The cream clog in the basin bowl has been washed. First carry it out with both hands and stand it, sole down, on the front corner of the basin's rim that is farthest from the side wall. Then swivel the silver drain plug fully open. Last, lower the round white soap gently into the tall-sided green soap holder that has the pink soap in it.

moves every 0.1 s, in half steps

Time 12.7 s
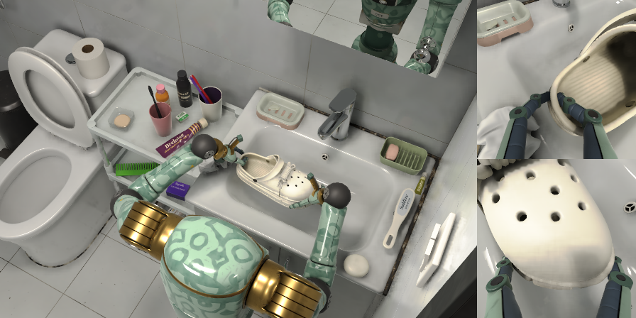C556 R543823437467582546581500559083t500447595i500552594e541815363 L500818467563573528540500408003t500504595i500490597e423802420

R410486454 L413486452e412470458
R411488460 L414490457e415462455
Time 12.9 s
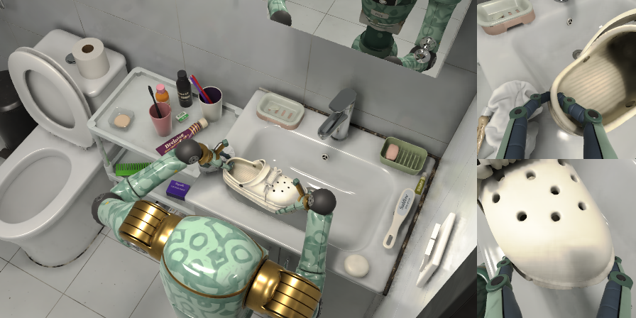C556 R533821432467582546581499559083t500447595i500552594e536817359 L490817462563573528540500408003t500504595i500490597e413798415

R413492474 L415494470498502501500e419452458
R413496488 L417496483e431448462
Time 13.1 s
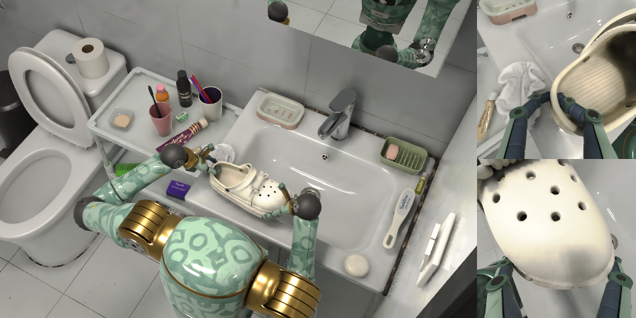C556 R523821429467582546581500559083t500447595i500552594e531819356 L481816459563573527540500408003t500504595i500490597e404793410

R415502502 L417500498e444452463
R417506509501504502500 L421504507
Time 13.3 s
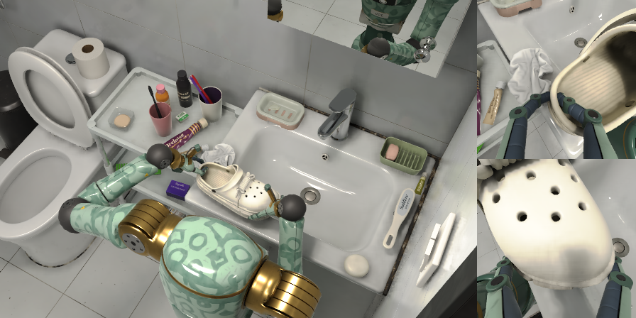C556 R514821429467582546581500559083t500447595i500552594e526819356 L472816459563573527540500408003t500504595i500490597e398788406

R426506515e466498510 L430506510
R438504515i500462505e490496514 L440506511
